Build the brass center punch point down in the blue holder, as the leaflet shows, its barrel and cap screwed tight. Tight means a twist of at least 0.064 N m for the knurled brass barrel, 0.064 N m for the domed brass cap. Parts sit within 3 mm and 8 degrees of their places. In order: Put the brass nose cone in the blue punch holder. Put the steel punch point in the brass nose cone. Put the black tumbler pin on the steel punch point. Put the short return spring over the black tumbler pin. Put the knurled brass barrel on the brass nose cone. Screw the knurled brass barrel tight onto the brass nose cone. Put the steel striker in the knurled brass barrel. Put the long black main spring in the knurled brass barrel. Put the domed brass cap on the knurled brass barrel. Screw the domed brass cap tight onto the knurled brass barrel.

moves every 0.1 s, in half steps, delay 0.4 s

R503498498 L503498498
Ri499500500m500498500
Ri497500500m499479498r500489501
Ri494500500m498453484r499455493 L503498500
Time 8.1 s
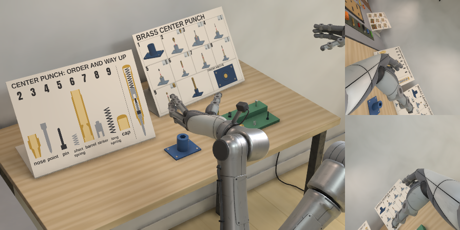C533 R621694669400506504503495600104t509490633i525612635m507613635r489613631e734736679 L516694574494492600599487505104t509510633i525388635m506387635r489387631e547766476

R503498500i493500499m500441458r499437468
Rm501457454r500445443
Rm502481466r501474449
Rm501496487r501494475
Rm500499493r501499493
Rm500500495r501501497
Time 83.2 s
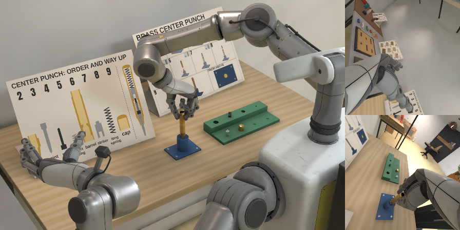C533 R507736618500600501599500513008t516538634i526563636m507561635r489547560e562660613 L434680504478493597597487521104t509510633i525388635m506387635r489387631e481751413

R506500502497616503500t499509498
R506498500497616503500t499508497m500498499
R506498500498616504500t499507498i499495499m500499500
R504498500498616504500t499505498i499496499r500499501
R504498500498618504500t499505498r500499502
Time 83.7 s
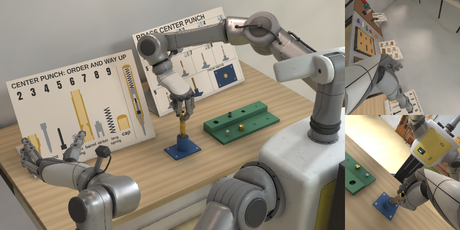C533 R507736619501600502562501421008t516537634i526563636m507561635r489547560e569670624 L434679505478493597597487521104t509510633i525388635m506387635r489387631e481751413

R504498500498618504500t499505498
R504498500498616506500t499505498r500499502
R504498500498616506500t499508498i499495498
R505498498498616504500t499510498m500498499r500500499
R504498495501616503500t500511497i498494498m500497499
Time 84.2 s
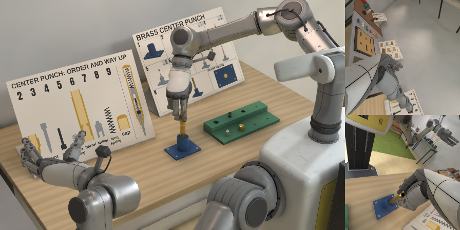C533 R507736619502600502463502407009t516537634i526563636m507562635r489546561e594663635 L435679505478492597597487521104t509510633i525388635m506387635r489387631e481751413

R503498497501598503500t500511497r500501498
R503496499501566503500t499510497
R504498502502542501500t499508498i499494498m500498499
R506498502502532501500t499507498
R504498502502522501500t499506498i499495498m500499499
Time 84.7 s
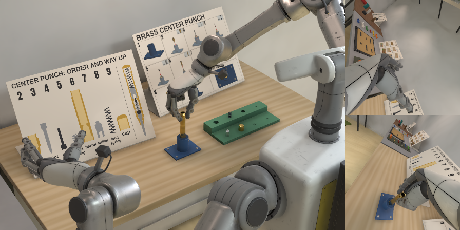C533 R508736618502600499401501485008t516538634i526562636m507561635r489546562e605641627 L435679505478492597597487521104t509510633i525388635m506387635r489387631e481751413

Rt499506498
R503498499t499506498r500500501
Rt499508497m500498499
Rt499510497i499494498m500497499
Rt499511497i499493498m500496499r500500499
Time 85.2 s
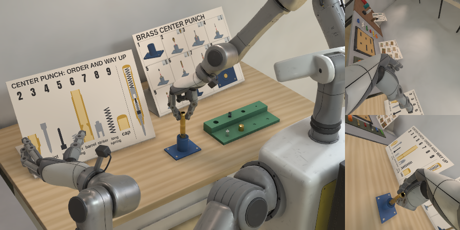C533 R508736618500600499403500526008t516537634i526563636m507562635r489546561e597627611 L435679505478493597597487521104t509510633i525388635m506387635r489387631e481751413

Rt499513496i498492497m500495498
Rt499512496
R503496499t499511496m500497498
Rt499510497i499493498
Rt499510497m500497499
Rt499511497
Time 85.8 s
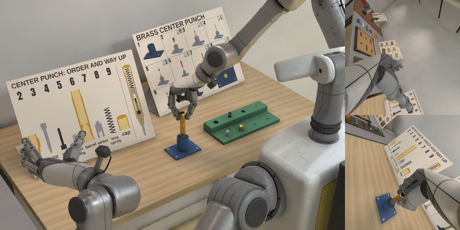C533 R508736618500600499404500526008t516538634i526563636m507561635r489546561e596626610 L434679505478493597597487521104t509510633i525388635m506387635r489387631e481751413

Rt499511497
R504498500t499506498i499496498m500498499
Rt500501500i500499500m500500499
R504498500500498500500t500499500i500501500
Rt500499500m500501500
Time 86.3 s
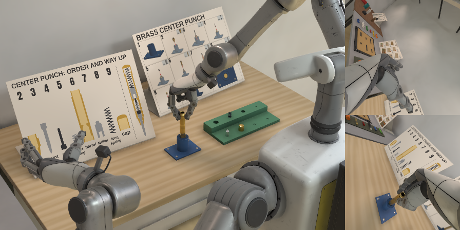C533 R508736618500600499404500526008t516538634i526563636m507562635r489546561e596626610 L434679505478493597597487521104t509510633i525388635m506387635r489387631e481751413

R503498499500490500500i500501500m500501500
R503498499500474500500t500499500i500501500m500502500
R501498498500448500500t499496500i500505500m500505500e552576589
R502500501500416500500t499495500i499506500m500507500r500498505
R504500510500396500500i499504500r500497507
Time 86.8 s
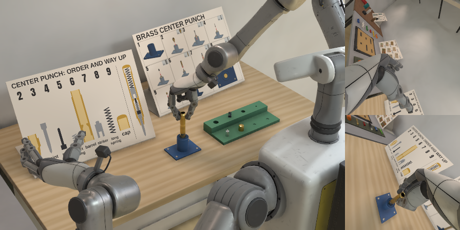C533 R508736618500600499403500526011t516536634i527564636m507562635r489546561e596626611 L434679505478493597597487521104t509510633i525388635m506387635r489387631e481751413

R504498510497388501500m500502500r500497507
R503496503497386501500t500501500r500499506
R501498498497384501500t500501500
R500498496498384499500
R499500497498384499500
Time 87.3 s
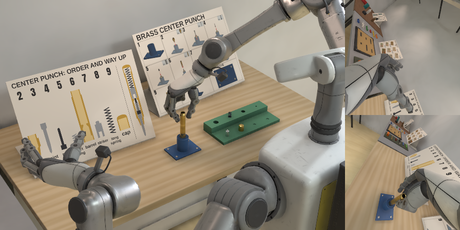C533 R508736618501600501405502470022t515531634i526570636m507569635r489544565e608648632 L435679505478493597597487521104t509510633i525388635m506387635r489387631e481751413

R501500498499384497500r500500501
R501500498499384497500e380522450
R500498496501384498500
R500496496501384498500
R502498494502384496500
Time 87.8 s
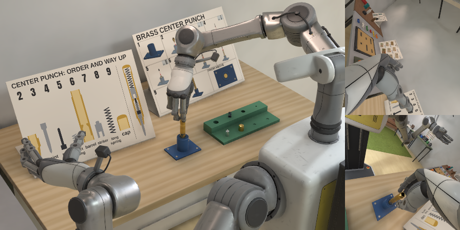C533 R508736619499600501476501403021t515532634i526570636m507569635r489543571e594671638 L434680505478493597597487521104t509510633i525388635m506387635r489387631e481751413

R502498494503384497500e425476434
R500498496503384499500e441454434
R502496494503384499500e459436437
R504496495503384499500e479430446
R505496498503384499500
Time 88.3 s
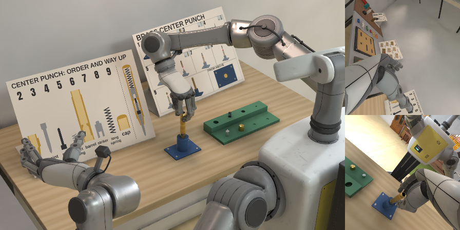C533 R507736619499600499572500430021t515532634i526570636m507569635r489543571e569674625 L434680505478493597597487521104t509510633i525388635m506387635r489387631e481751413

R505498498503384499500
R503498497502384501500
R503496497502384501500e538440496
R505496498502384501500e551452513
R505496498502384501500
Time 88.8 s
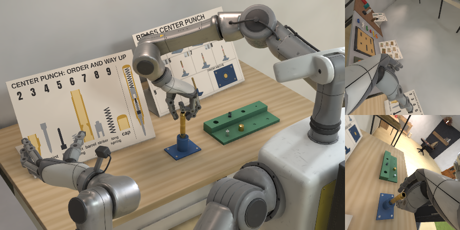C533 R507736618500600499597501526021t515532634i526570636m507569635r489543571e562659612 L434680504478492597597487521104t509510633i525388635m506387635r489387631e481751413

R505498498500386500500
R505498498500384500500
R505498498499384502500
R505496498499384502500
R506498500499384502500e599524559
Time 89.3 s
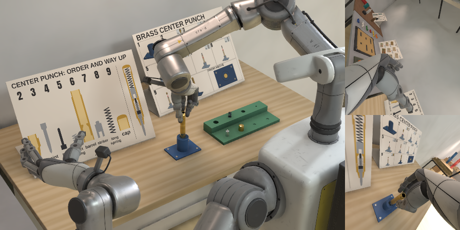C533 R507736618500600500527500596021t515532634i526570636m507569635r489543571e575646615 L434679504478492597597487521104t509510633i525388635m506387635r489387631e481751413

R504498500499390502500
R504498500499400502500
R504500500497408503500
R504498502497422503500
R499498502497436503500e537600546
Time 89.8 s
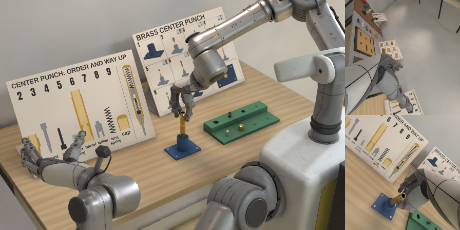C533 R508736618501600500431501572021t515532634i526570636m507569635r489543571e598646628 L435679505478492597597487521104t509510633i525388635m506387635r489387631e481751413

R500498500498458504500e523600538
R504500502497480503500
hold
R503498497
hold
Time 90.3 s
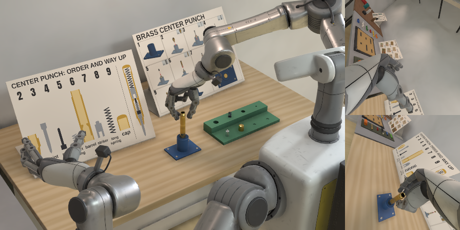C533 R508736618501600501400501505021t515532634i526570636m507569635r489543571e613663640 L435679505478493597597487521104t509510633i525388635m506387635r489387631e481751413

R503500499500500500500
hold
R502500501
R503500499
hold
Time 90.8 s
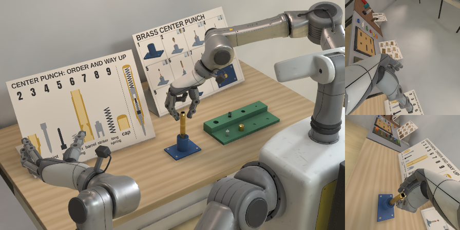C533 R508736618500600500400500496021t515532634i526570636m507569635r489543571e615671643 L434679505478492597597487521104t509510633i525388635m506387635r489387631e481751413

hold
Ri500498499
Rt501504500i500494499m500497500
Rt501505500i500494500m500495500
R503498499500502500500
Rt501504500i500497500m500495500
Rt500505498m500499499
R502500501500504500500t501513496i498494498m499496498r500500497
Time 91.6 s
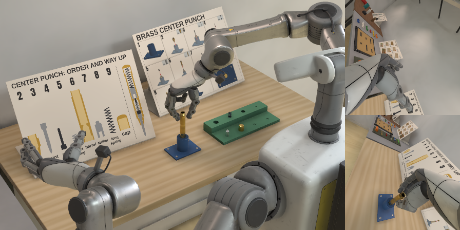C533 R508736618500600500400500496017t516534634i526566635m507568635r489543571e615671643 L434679505478493597597487521104t509510633i525388635m506387635r489387631e481751413

R502498501500514500500t501514495i498493497m499496497
R503498499502526501500t501513496i498492497r500500497
R504498495500552500500t501514495i498491496m500495498r500500497
R504498495500578500500t501514495r500500497
R502498496502596501500t501518493i498489496m500494497r500500497
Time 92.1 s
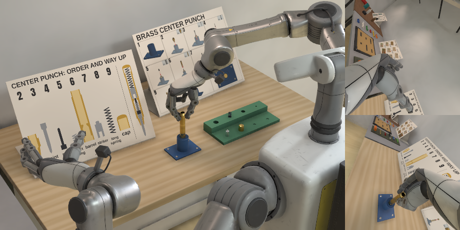C533 R508736619501600499400501499009t517538634i526564636m507563634r489543570e615671643 L434679505478493597597487521104t509510633i525388635m506387635r489387631e481751413

R501498498503606499500t501521492i498488496m500492497r500501497
R500498500503614499500t502524490i498486495m500491496r500501497
R500498500503616499500t501523490r500501497
R501498498503616499500t501522491r500501497
R501498498502616496500t501521492i497487495e393500445
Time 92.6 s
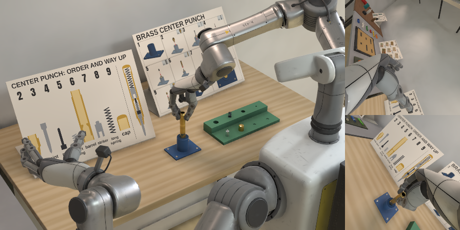C533 R508736618500600499418501557008t517539633i525564635m506563634r489543565e607657637 L435679504478492597597487521104t509510633i525388635m506387635r489387631e481751413

R502498496502616496500t500520492i497488495m499492496r500501499
R502498496501616498500t500519493r500502499
R503500499501616498500t500518493i498489496m499493497e423534461
R503500499499616497500t500517493e430522456
R501498498499616497500t500517493e439516453
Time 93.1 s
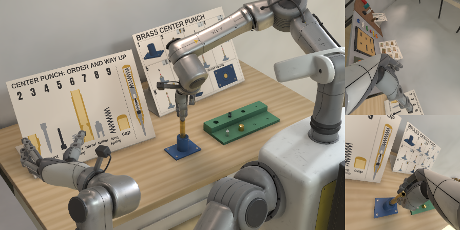C533 R507736618499600499508501600007t517539633i526563635m507563634r489545561e583652624 L434679505478493597597487521104t509510633i525388635m506387635r489387631e481751413

R500498500500616500500t500517493e453524467
R500498500500616500500t500519493i497488496m500492497
R502498501497616501500t500519493
R504500502497616501500t500519493
R505498504497616501500t500519493e521542539
